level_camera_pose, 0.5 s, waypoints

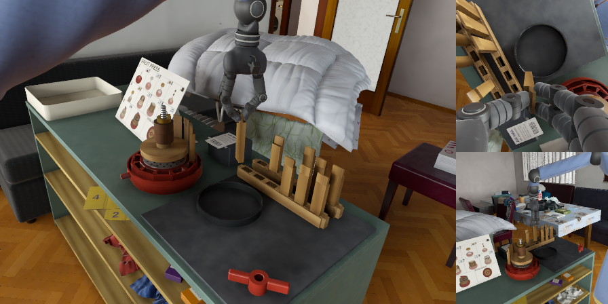R 53 336 863, -1 100 0, -98 -1 -21, 2, tips 0 -13 175, 15 11 177, -15 12 177. Base. Camera 600, 3 47 88, 100 -6 0
R513584466499600500402499479002t500500500i500500500m500500500 B500500500

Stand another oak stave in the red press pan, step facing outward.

R480586476497600501405497530000t500527485i500478489m500479490
